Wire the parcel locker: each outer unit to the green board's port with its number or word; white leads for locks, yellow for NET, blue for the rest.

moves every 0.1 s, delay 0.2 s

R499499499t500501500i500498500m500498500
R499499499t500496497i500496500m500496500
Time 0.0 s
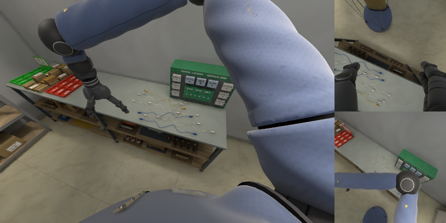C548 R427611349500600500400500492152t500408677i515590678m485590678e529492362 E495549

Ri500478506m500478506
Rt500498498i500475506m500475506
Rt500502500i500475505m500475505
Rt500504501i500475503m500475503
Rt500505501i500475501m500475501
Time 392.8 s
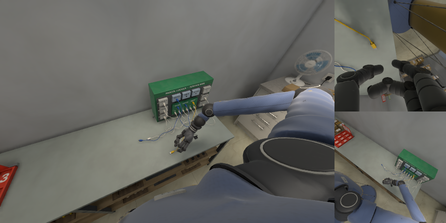C547 R521699342444574462514464408000t500472670i515513678m485475619e659581344 E476547

R495528509
R497518506
R498508503
hold
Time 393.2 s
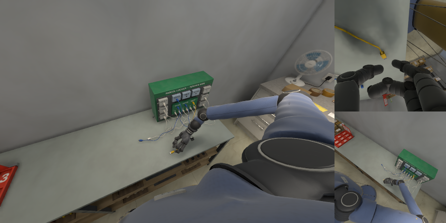C547 R520711346444574462514464408000t500472670i515513678m485475619e654587347 E476547

hold
R498502497500501499500
R496507495500502499500
R495512495500503500500
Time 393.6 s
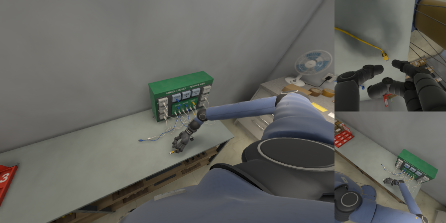C547 R519713347444574463514464408000t500472670i515513678m485475619e653589348 E476547

R496515495500503500500
R497514496e496506502
R499512498
R500508499
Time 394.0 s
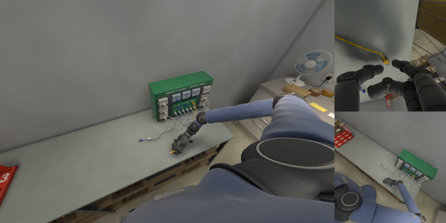C547 R518719345443574465510464407000t500472670i515513678m485475619e652592348 E476547

R499504499
hold
hold
R500499499
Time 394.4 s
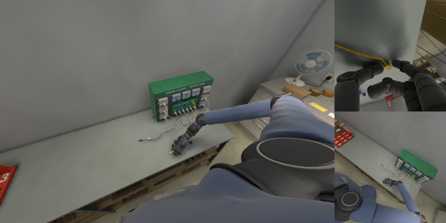C547 R517722345443574465510464407000t500472670i515513678m485475619e651593348 E476547

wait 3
Rt500508500i500484492
hold
Ri500486492
Rt500508496i500485491
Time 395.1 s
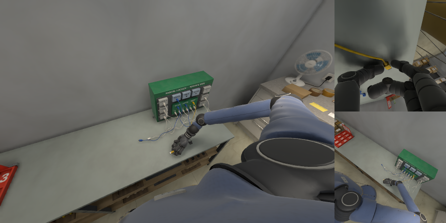C547 R518722345443574465510464407000t500475670i515506675m485475619e651593349 E476547

Ri500482490
Ri500483490
Rt500509495
Rt500511495
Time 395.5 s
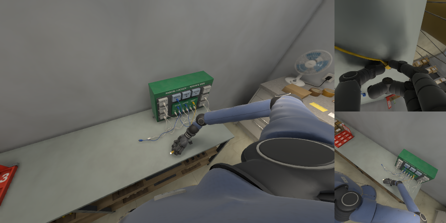C547 R518722345443574465510464407000t500476670i515504673m485475619e651593349 E476547

Rt500513494
hold
hold
R500493496
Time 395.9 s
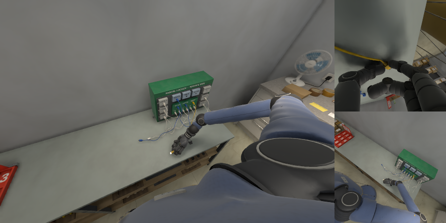C547 R518722345443574465510464407000t500476669i515504673m485475619e651593349 E476547

R501486494
R503476491
R506468488
R507459485500501500500
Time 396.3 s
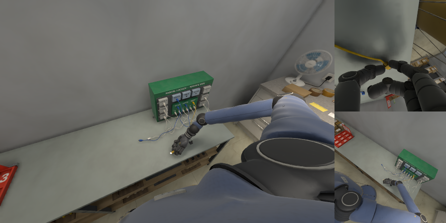C547 R518718344443574465510464407000t500476669i515504673m485475619e652592348 E476547

R509453484500502500500
R511451484499505501500
R514453486499508501500
R518457490499512501500
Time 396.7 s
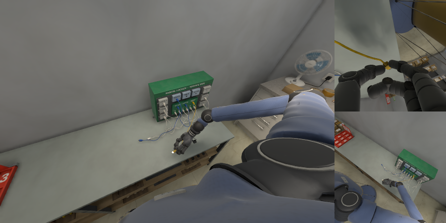C547 R522698338442575468506464407000t500476669i515504673m485475619e663579340 E476547

R521462496499515501500
R525472504498518502500
R528482513498519502500
R529493522499519502500
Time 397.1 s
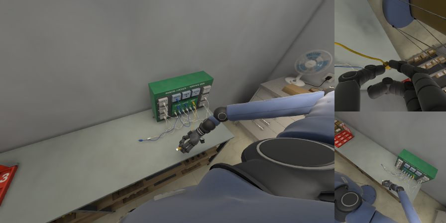C546 R529684336436574478490464407000t500476669i515504673m485475619e673568330 E476547

R529500529499519502500
R527503533499519501500
R524502535500519501500
R520499537500519501500
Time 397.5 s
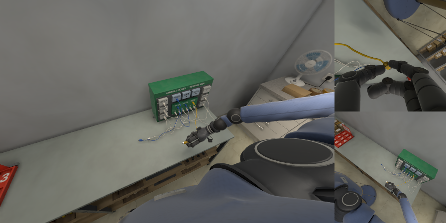C546 R541682347431572495466461414000t500476669i515504673m485475619e681555318 E476547

R518495538500519501500
R516490539500519501500
R513486539500519501500
R510483539500520501500
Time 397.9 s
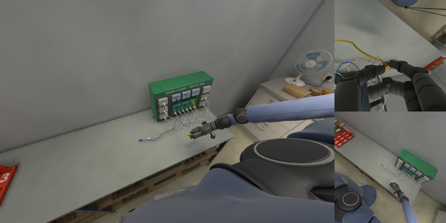C546 R551681366432571515442460429000t500476669i515504673m485475619e683549312 E476547

R509481539500520501500
R508479538499519501500
R507478538499519501500e502500496
R506477539500519501500
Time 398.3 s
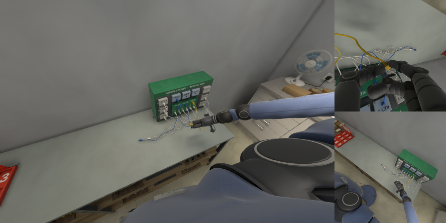C546 R555673384437571533425458449000t500476669i515504673m485475619e684546310 E476547

R504477539500519501500
R504477538500519501500
R503478539500519501500
R502480539500519501500
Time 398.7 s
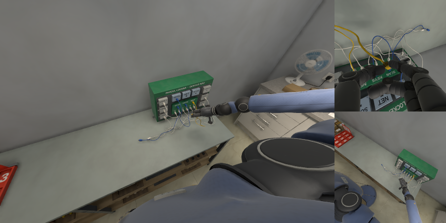C546 R558665399446570546416456468000t500476669i515504673m485475619e684547310 E476547

R500481541500519501500
R496485542500517500500
R492490542500514500500
R488495538499510500500e484518529
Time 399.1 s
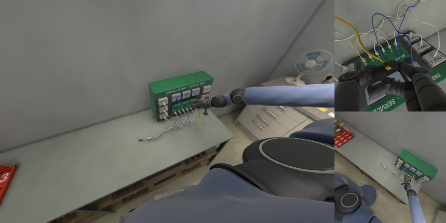C546 R559657420461570560411454495000t500476669i515504673m485475619e681552318 E476547

R487497533500506500500e484513527
R489498524500503500500e488510519
R493499515e492507512
R496499506
